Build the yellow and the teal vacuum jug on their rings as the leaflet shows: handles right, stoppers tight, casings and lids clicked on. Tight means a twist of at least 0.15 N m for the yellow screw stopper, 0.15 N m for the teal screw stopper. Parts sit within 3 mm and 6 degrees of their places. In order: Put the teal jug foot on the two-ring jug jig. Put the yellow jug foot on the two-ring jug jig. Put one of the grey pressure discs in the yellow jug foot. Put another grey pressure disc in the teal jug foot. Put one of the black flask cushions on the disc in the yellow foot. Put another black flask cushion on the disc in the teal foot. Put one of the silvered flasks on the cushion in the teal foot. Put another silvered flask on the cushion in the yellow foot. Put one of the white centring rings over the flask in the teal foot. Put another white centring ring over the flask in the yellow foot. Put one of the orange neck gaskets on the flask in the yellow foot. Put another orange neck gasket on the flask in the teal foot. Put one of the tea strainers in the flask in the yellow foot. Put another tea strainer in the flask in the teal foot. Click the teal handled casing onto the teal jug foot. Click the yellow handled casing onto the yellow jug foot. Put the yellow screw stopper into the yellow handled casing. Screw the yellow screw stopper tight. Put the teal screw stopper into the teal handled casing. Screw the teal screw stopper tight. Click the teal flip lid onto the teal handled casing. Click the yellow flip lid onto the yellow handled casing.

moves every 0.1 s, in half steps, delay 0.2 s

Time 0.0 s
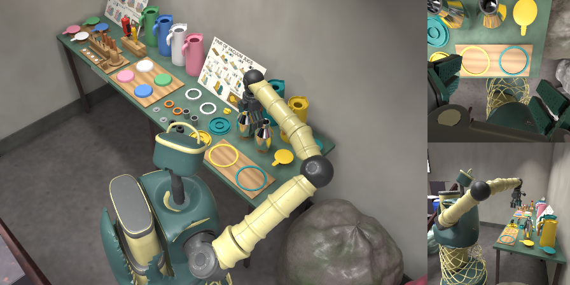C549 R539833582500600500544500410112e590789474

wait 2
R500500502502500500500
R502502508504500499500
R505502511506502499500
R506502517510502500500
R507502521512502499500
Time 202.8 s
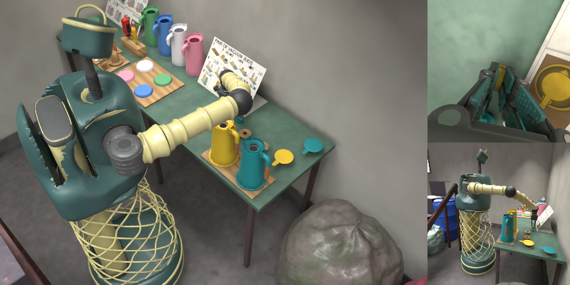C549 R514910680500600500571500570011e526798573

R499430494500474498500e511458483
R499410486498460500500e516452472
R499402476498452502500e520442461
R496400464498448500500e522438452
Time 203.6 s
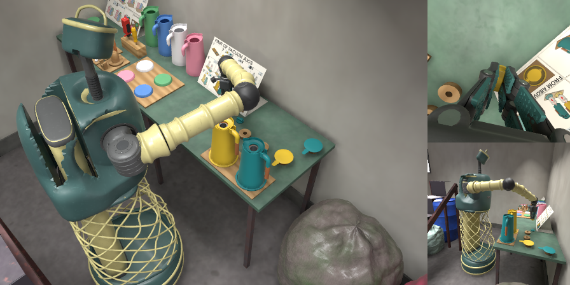C549 R514880672501600500528499596011e532779561

R495436413498450500500e526460414
R494440409498452500500e522460413
R493444410496452501500e520466412
R493444411496452501500e516472415
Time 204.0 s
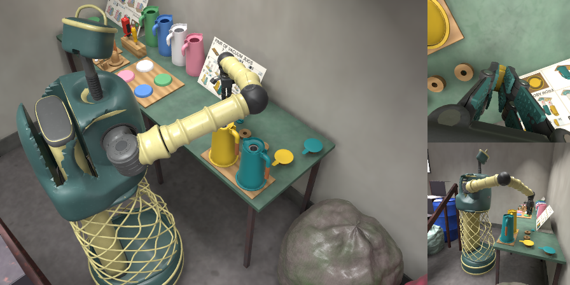C549 R513864655501600501489499599011e538768543

R494444409498452500500e514474407
R494444405498452502500e511474401
R494444407498452502500e506476405
R493444410496452501500e503480409
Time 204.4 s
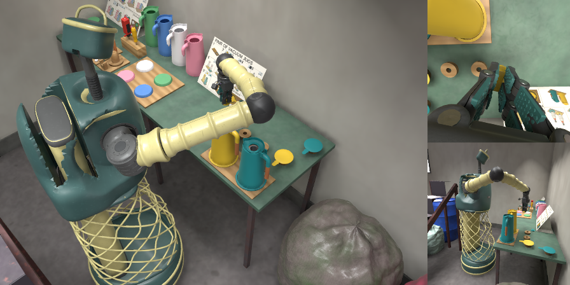C549 R511851635501600501454500589011e542761523

R493444411496452501500e500484408
R494444409498452500500e497484402
R494462409498446500500e496496407
R493490413498436500500e498514415
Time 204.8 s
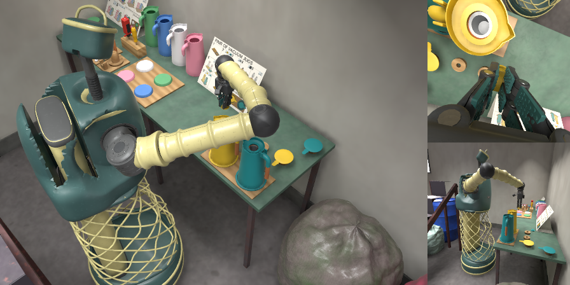C549 R510839615500600500425500566011e542756502

R494518436498440500500e502528436
R499540466496456501500e507532474
R499542486496472501500
R500522498
